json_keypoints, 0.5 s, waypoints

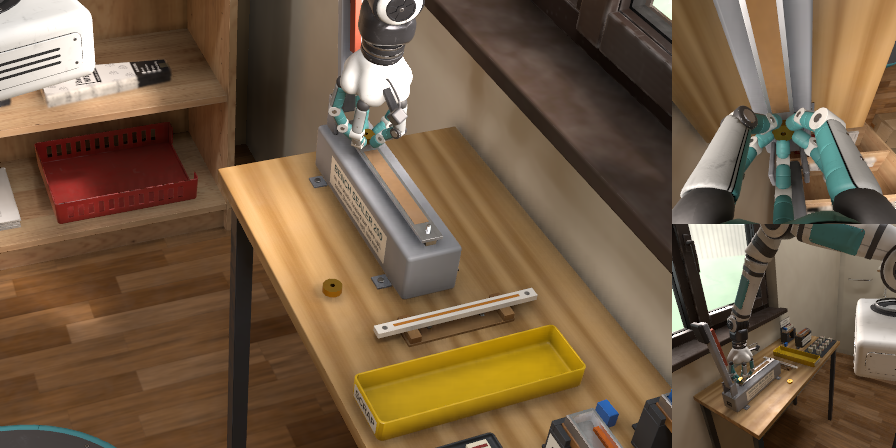R 619 -45 112, 3 13 -99, -24 96 12, 21, tips 0 -18 145, 16 -4 144, 11 15 145, -12 15 146, -18 -7 146. Base. Camera -294 -1063 1051, 50 59 -63, 80 -60 7
{"arm": {"points": [614.9, -60.6, 230.9, 623.8, -64.7, 109.6, 614.0, -25.3, 114.4], "thumb": [0.0, -17.9, 145.2], "index": [16.1, -4.4, 144.0], "middle": [10.6, 14.7, 145.1], "ring": [-12.3, 14.9, 146.3], "little": [-18.1, -7.5, 146.2]}, "base": [0.0, 0.0, 0.000]}

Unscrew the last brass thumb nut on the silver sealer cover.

{"arm": {"points": [614.4, -59.8, 231.8, 636.1, -56.9, 111.8, 601.7, -30.1, 114.2], "thumb": [0.0, -19.4, 144.5], "index": [17.7, -4.4, 144.1], "middle": [11.1, 16.6, 145.1], "ring": [-13.2, 16.5, 146.2], "little": [-19.4, -7.7, 146.5]}, "base": [-0.1, 0.3, 0.000]}
